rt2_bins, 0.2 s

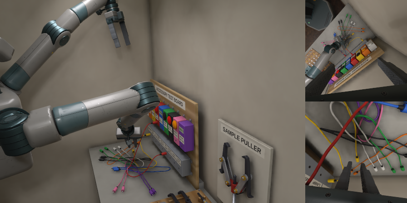R 666 35 928, 40 47 -79, -76 65 0, 26. L 698 88 1485, 13 -19 -97, 82 57 0, 128. Base. Camera -49 -1100 1572, 59 76 -28, 78 -62 -6

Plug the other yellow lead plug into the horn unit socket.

0 131 132 121 127 129 132 204 128 128 128 128 128 128 0 128 128 128
